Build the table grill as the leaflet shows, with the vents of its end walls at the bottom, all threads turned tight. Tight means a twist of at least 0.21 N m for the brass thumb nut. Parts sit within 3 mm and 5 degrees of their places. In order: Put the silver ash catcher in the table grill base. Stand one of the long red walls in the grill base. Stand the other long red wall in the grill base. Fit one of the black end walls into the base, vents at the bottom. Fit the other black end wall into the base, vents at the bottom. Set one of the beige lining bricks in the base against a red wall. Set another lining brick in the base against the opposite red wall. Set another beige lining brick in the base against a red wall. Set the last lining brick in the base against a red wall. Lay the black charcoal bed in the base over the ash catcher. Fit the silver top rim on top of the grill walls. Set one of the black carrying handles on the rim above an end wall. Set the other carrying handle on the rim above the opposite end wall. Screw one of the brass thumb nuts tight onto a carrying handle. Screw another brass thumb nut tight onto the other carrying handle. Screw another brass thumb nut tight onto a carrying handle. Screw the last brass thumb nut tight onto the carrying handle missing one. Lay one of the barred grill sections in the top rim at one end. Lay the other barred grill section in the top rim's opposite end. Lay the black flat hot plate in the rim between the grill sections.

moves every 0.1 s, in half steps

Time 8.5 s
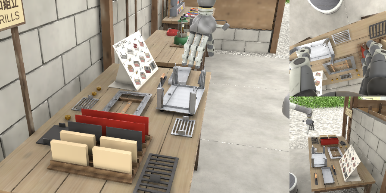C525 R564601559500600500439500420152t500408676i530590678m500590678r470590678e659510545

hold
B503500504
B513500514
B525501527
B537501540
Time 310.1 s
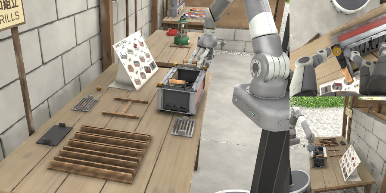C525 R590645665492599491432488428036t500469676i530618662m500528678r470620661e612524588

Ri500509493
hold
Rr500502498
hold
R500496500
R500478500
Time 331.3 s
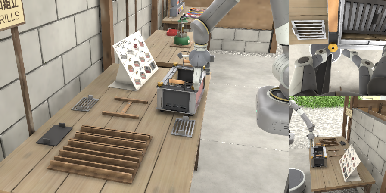C525 R567644589502600505532494595034t500467676i530624657m500524677r470624657e615510529

R461502513t500505499
R469500526t500506499
R479500523t500508498
R479500478t500510498
R476498439t500510498
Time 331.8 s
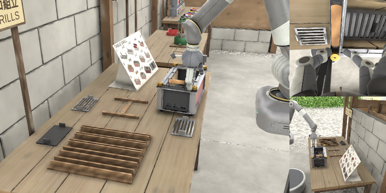C525 R559644588502600505532494595032t500471676i530624657m500527678r470625657e609512529

R494498450t500504499
R519500488t500499500
R534502500t500497501
R537500489m500495499
R529500476
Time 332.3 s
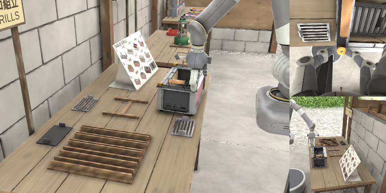C525 R564644583502600506532494595037t500472676i530624657m500532679r470624657e615510527

R522502479m500493498
R523500523m500491498
R526500563m500491498
R506500550i500501499m500498499
R483500512m500502500
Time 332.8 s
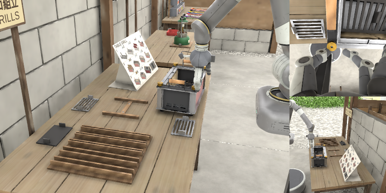C525 R569644589502600505532495595034t500467677i530624657m500524677r470624657e615510529

R466500504t500503499
R461500513t500505499m500502501
R467500524
R479500523t500508498
R477500481t500510498
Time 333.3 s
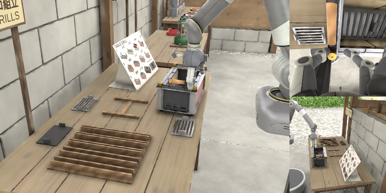C525 R561644592502600505532494594037t500467677i530625657m500527678r470624657e609512530

R476498439t500510498
R493498448t500504499
R519500488t500499500
R534502500t500497501
R537500489m500495499
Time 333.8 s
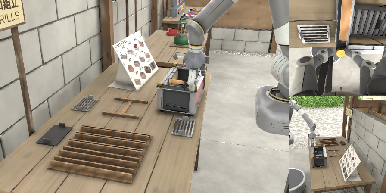C525 R563644584502600506532494595036t500472676i530625657m500531679r470624657e613510527

R529500476m500494498
R522502479t500499500
R523500523m500491498
R526500563m500491498
R506500550m500498500
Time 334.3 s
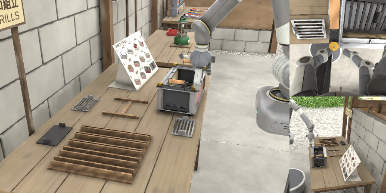C525 R569644589502600505532494594032t500469676i530625656m500524677r470624657e616509529

R481500512m500502501
R464500503
R461500513t500505499
R469500526
R479500523t500508498m500501500
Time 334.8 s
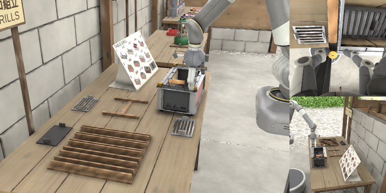C525 R561644591502600505532494595038t500465677i530625656m500526678r470624657e610512530

R477500481t500510498e492502485
R476498439t500510498
R493498448t500504499
R519500488t500499500
R534502500t500497501
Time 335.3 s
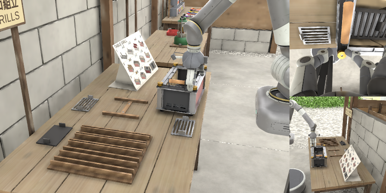C525 R561644584502600506532494595035t500473675i530625656m500531679r470624657e611511526

R537500489m500495499
R529500476m500494498
R522502479t500499500
R523500523m500491498
R524500563m500491498
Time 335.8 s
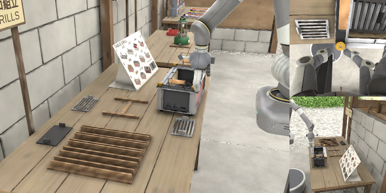C525 R568644586502600506532494595032t500471676i530625656m500526678r470624657e617509527

R506500550m500498500
R483500512m500502501
R466500504m500503501
R463502511t500505499
R475500513t500506499
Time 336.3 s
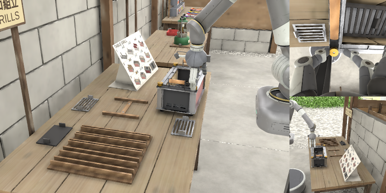C525 R563644590502600505532494595038t500465677i530625656m500526678r470624657e611511528

Rt500508498
Rt500509498
Rt500510498
R499500506t500511498
R494498517t500512498
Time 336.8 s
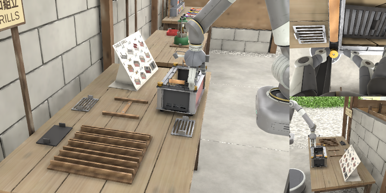C525 R562644590502600505532494594037t500466677i530625656m500527678r470624657e610512529

R488498520t500512497
R479500480t500514497
R478500440t500513497
R496498450t500503499
R516500486t500495501
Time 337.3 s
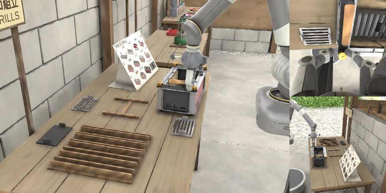C525 R559644584502600506532493595030t500478674i530625656m500531679r470624657e611511526

R532502500t500493502
R537500489t500494501m500495498
R529500476m500494499
R522500479m500492498
R525500523
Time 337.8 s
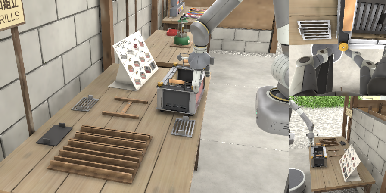C525 R567644582502600506532494595035t500471676i530625656m500529678r470624657e618509526

R526500563m500491498
R506500550m500498499
R481500512m500502500
R464500503m500503501
R461502513t500505500
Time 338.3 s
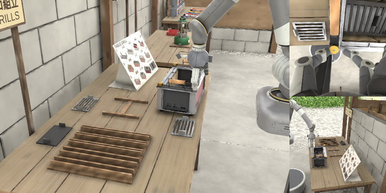C525 R565644589502600505532494595037t500466677i530625656m500526678r470624657e613511528

R469500526t500506499
R479498523t500508499
R477500479t500510498
R476500439t500511498
R494498450t500504499
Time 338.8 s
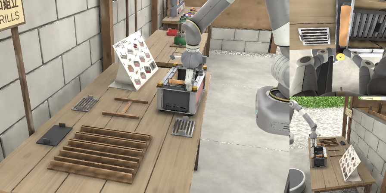C525 R558644584502600506532494595032t500473676i530625656m500529679r470624657e609512527

R517500488t500499500
R532502500t500497500
R537500489m500495499
R529500476
R522500479m500493498
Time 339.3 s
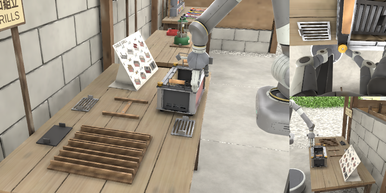C525 R565644582502600506532494595038t500471676i530625656m500532679r470624657e616509526

R525500523m500491497
R526500563m500491497
R506500550m500498500
R481500510m500502501
R464500503
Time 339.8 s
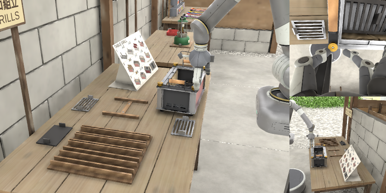C525 R567644588502600505532494595035t500467676i530625656m500525677r470624657e614510528

R461502513t500505500m500502501
R469500526
R479498523t500508499
R477500479t500510498
R476500439t500510498
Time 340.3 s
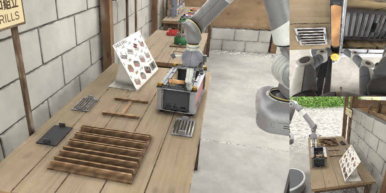C525 R559644588502600505532494595032t500471676i530625656m500527678r470624657e608512528

R494498450t500504499
R519498488t500499500
R534502500t500497500m500497499
R537502489m500495498
R529500476
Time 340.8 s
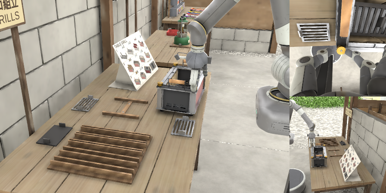C525 R564644583502600506532494595037t500471676i530625656m500532679r470624657e615510527

R522500479m500493498
R523500523m500491498
R524500563m500492498
R506500550m500498500
R483500512m500502501
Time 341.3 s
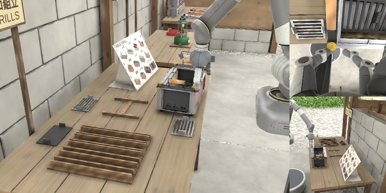C525 R569644589502600505532495595035t500467676i530625656m500525677r470624657e615510529

R466500504e471508492
R461500513t500505499
R469500524t500507499
R479500523t500509499m500501500
R477500481t500510498
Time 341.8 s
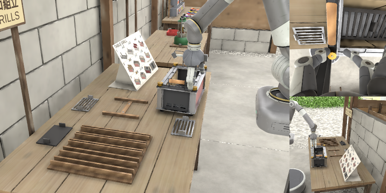C525 R560644592502600505532494594036t500467677i530625656m500527678r470624657e607513528

R476500439t500510498
R493498448t500504499
R517498488t500499500
R532502500t500497500
R537502489t500497501m500495499
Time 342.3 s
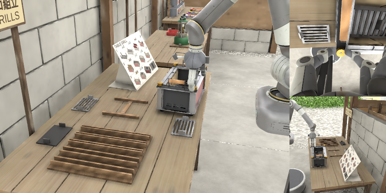C525 R562644584502600506532494595036t500472675i530625656m500532679r470624657e612511526

R529500476
R523500479m500492499
R525500523m500491498
R526500563m500491498
R504502550m500498500
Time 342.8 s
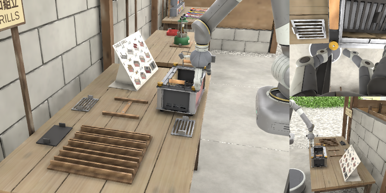C525 R569644589502600505532494594032t500469677i530625656m500524677r470624657e616510527

R481502512m500502501
R466498502
R461502513t500505499m500502500
R469500526t500506498
R479500523t500508498m500501500
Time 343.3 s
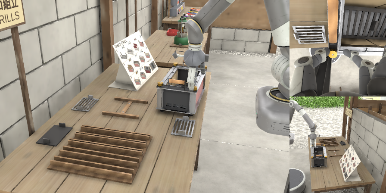C525 R562644591502600505532494595038t500465677i530625656m500526678r470624657e609512528

R477500481t500510498
R476500439t500510498
R493498448t500504499
R519498488t500499500
R534502500t500497501
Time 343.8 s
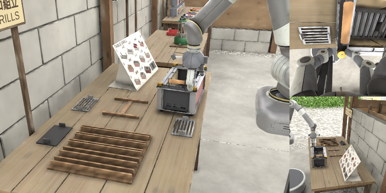C525 R561644584502600506532494595034t500473675i530625656m500531679r470624657e611511526

R535502491m500495499
R521500489
R507500495t500499500m500493498
Rm500492498
Rm500491498
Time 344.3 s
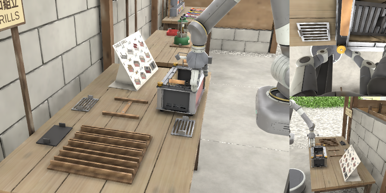C525 R564644583502600506532494595037t500471676i530625656m500531679r470624657e615510526

R503500494m500491498
R508500485m500490497
R516500482m500489497
R525500521m500488497
R524502561m500489497
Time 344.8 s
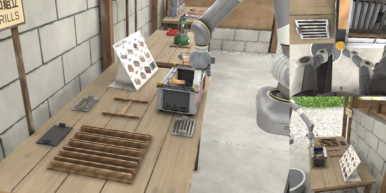C525 R568644586502600506532494595028t500471676i530625656m500522676r470624657e617509526

R504502550m500500501
R483500512m500505502
R466498504m500506502
R461502513t500505499
R469500526t500506499
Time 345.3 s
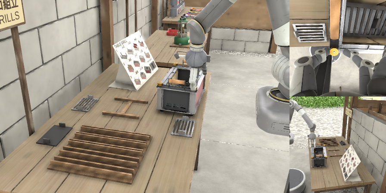C525 R563644590502600505532494595038t500465677i530625656m500526678r470624657e610511528

R477498525t500509498
R477500481t500510498m500501500
R476500439t500511498
R494498450t500504499
R517500488t500499500
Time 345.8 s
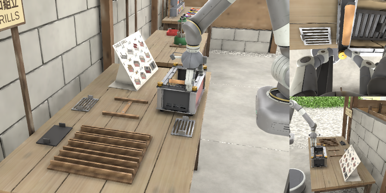C525 R558644584502600507532493595033t500474675i530625656m500530679r470624657e610511525

R532502500t500497500
R541502489t500497501m500497500
R533502476
R521502475m500493499
R513500504m500491498
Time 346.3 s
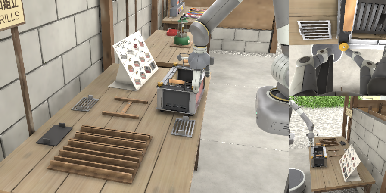C525 R566644581502600506532494595038t500471676i530625656m500532679r470624657e617509526

R508500531500498500500m500490498
R492502533502488500500
R478502519504478498500m500501500
R483500506504472498500
R494502501504472499500m500503501
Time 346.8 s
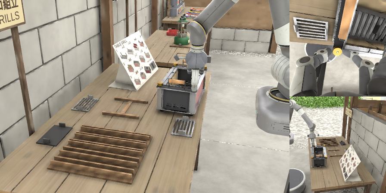C525 R563645587502600509515491598032t500470676i530625656m500526678r470624657e613510527

R500502500504472501500
R500502500504472499500m500501500
R500502500504472499500
R500502500502474500500
R502500500502484500500
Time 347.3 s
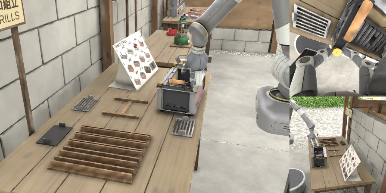C525 R563645587499599512490488599033t500470676i530625656m500527678r470624657e615510527

hold
hold
hold
Rt500505500m500496500
Rt500506500m500495500
Rt500506500m500495500
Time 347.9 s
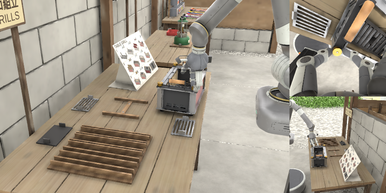C525 R564645587499599512489488599027t500473676i530625656m500524678r470624657e616510527

Rt500501500m500495500
Rm500495500
Rt500507497i500498502m500492497r500499501
Rt500519493i500494505m500476490r500495504
Rt500529487i500493506m500463480r500493506
Rt500530486i500492506m500460477r500492506
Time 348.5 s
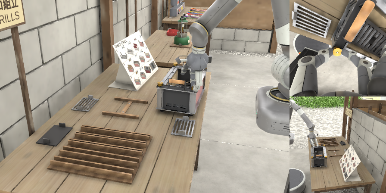C525 R564645587499599512489488599020t500476676i530620661m500520678r470620661e616510527

Rt500530486i500492506m500459477r500492506
R500498502500502502500t500529487i500492506r500492506
R500498502500514502500i500492505r500492505
R498498502500528500500i500492505r500492505
R498498502500534500500i500492505r500492505
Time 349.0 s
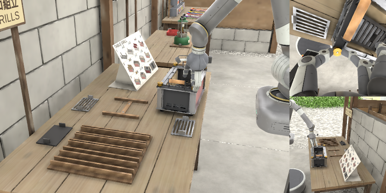C525 R563645587500599512500488599019t500477675i530608669m500519677r470608669e615510527

R500498502500534500500i500492505m500460478r500492505
R500498502500534500500i500492504r500492505
R500498502502536500500i500493504r500494503e482504488
R500498502502536500500i500494503r500497501
R500498502500536500500
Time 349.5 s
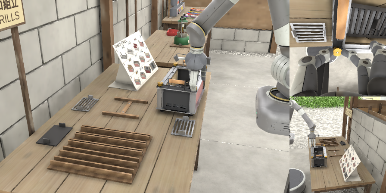C525 R563645586504599511532488594019t500477675i530597675m500519677r470597675e611511525

R500498502500536500500r500498501
R500498502500536500500
R500498502502536500500
R500498502502534500500
R502498502500522500500
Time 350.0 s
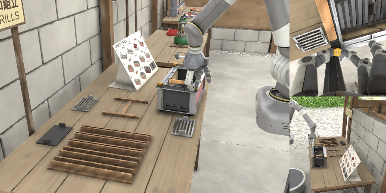C525 R563645587507599510560488579019t500477675i530595676m500519677r470596676e607512523

hold
hold
R502498502502518500500
R502498502502532500500
R502498502500524500500
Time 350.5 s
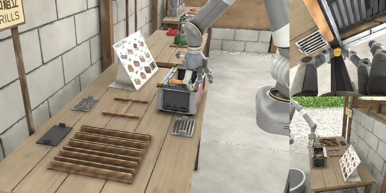C525 R564645586509599509571488569019t500477675i530595676m500519677r470596676e606513522

hold
hold
Rt500515495m500478491
Rt500499500m500499500
Rt500499500m500501500
Rt500498500m500503500
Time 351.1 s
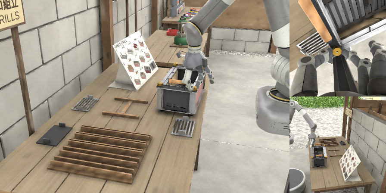C525 R564645587509599508573488567024t500474676i530595676m500521678r470596676e605513522

R500500500t500498499m500503499
Rt500496500i500508496m500506500r500508496
Rt500495500i500517491r500517490
Ri500517490r500517490
Rt500499500i500516489m500502500r500516489
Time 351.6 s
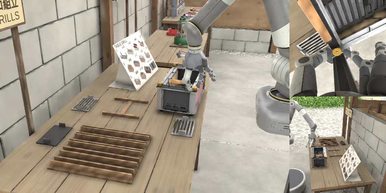C525 R564645587509599508574488566034t500469676i530611668m500527678r470612667e605513522

Ri500512491r500513490
Ri500511492m500501500r500510492
hold
Ri500503497r500503497
hold
